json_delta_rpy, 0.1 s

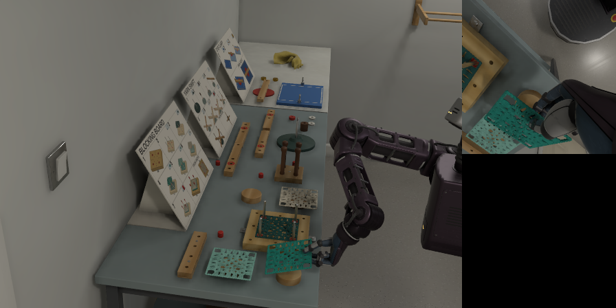R 405 148 90, 94 17 -29, -28 -5 -96, 1, tips 12 33 104, 19 47 105, 5 48 105, -8 35 48, -18 35 44. Base. Camera 203 1383 991, 29 -85 -44, -94 -34 3

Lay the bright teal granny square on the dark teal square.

{"arm": {"position": {"x": 3.9, "y": -11.5, "z": 17.0}, "rotation": {"roll": 0.0, "pitch": -1.5, "yaw": -0.1}, "grip": 0.00}}
